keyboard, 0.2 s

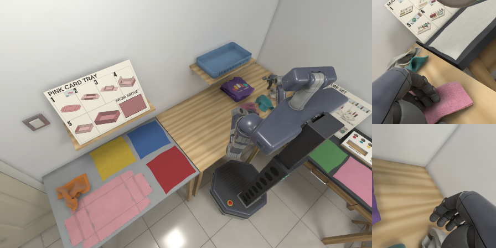R 689 1033 1138, 5 98 20, 22 -21 95, 52, tips 15 14 125, 21 80 126, 4 80 126, -13 81 122, -27 83 109. L 560 1203 904, 29 95 13, -89 32 -33, 30, tips 15 -25 124, 21 -70 125, 4 -71 125, -13 -70 122, -28 -72 109. Base. Camera 1225, 2 81 58, 100 -2 0

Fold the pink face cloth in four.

L> f2 s1 k2 e5 j4 z2 index 0 1 0 middle 0 2 0
